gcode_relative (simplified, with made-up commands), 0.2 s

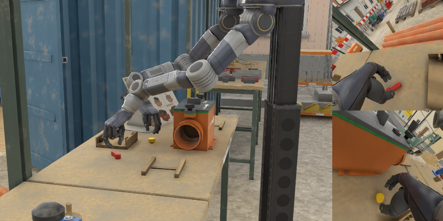R 463 -47 63, 0 0 -100, -53 85 0, 46, tips 14 16 124, 23 77 125, 6 77 125, -10 40 66, -22 39 59. L 625 131 59, 0 -1 -100, -90 -43 1, 28, tips 15 -25 125, 23 -68 126, 6 -68 125, -10 -40 66, -21 -39 60. Base. Camera 572 1748 544, -9 -97 -21, -100 10 0

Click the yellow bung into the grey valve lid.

T1 G91 G1 X-0.9 Y0.3 Z-13.1 A0.0 B0.0 C0.0 S46.1
T2 G91 G1 X-0.1 Y1.7 Z-12.3 A0.5 B-0.5 C-0.5 S27.7
